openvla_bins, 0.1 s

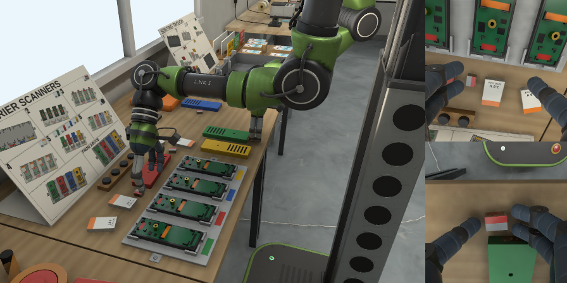R 155 -26 1216, 0 86 52, -23 50 -83, 33, tips 0 -25 146, 12 24 147, -12 24 147. L -158 86 856, 0 86 51, -24 50 -83, 68, tips 0 43 145, 12 -42 146, -12 -43 146. Base. Camera 623, 0 -86 -52

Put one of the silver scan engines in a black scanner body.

128 128 128 128 128 128 46 128 128 128 128 128 128 128 128 128 128 128 128 128 128 128 137 128 128 128 128 128 128 128 128 128 128 128 128
